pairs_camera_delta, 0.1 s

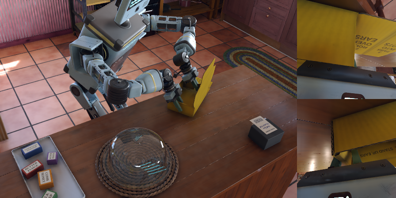R 178 45 1661, 49 79 35, 45 -58 68, 27. L 296 -62 1819, 52 81 27, 49 -54 68, 3. Base. Camera 1104, 5 -78 -63

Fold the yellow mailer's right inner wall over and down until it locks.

R: position x=-8 y=+16 z=-14 rotation rx=-1.5 ry=+0.3 rz=+1.8 grip=-4 | L: position x=+7 y=-2 z=+16 rotation rx=+0.6 ry=+0.9 rz=-0.2 grip=-3 | base forward=+0 left=+0 turn_left=+0.0
